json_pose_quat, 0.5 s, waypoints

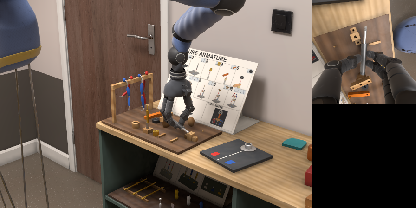R 717 -269 72, 0 0 -100, -89 45 0, 10, tips 0 -17 176, 15 15 178, -15 15 178. Base. Camera -769 -1289 825, 75 56 -35, 60 -80 -1
{"arm": {"position": [0.717, -0.269, 0.072], "rotation": [0.000, 0.523, -0.853, -0.002], "gripper": 0.010, "thumb": [0.000, -0.017, 0.176], "index": [0.015, 0.015, 0.178], "middle": [-0.015, 0.015, 0.178]}, "base": [0.000, 0.000, 0.000]}

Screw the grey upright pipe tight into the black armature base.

{"arm": {"position": [0.720, -0.286, 0.112], "rotation": [-0.044, 0.419, -0.907, 0.001], "gripper": 0.000, "thumb": [0.000, -0.001, 0.169], "index": [0.015, 0.002, 0.173], "middle": [-0.015, 0.002, 0.173]}, "base": [0.000, 0.000, -0.001]}
